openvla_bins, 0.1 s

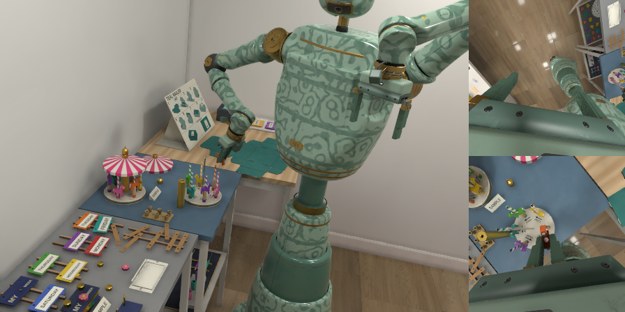R -49 10 1810, -39 71 59, 62 -27 74, 13. L 338 -75 1091, -11 90 42, -65 -38 66, 110. Base. Camera 948, 11 -90 -42

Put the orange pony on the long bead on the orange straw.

129 130 125 127 136 131 19 128 128 128 128 128 128 255 128 128 128
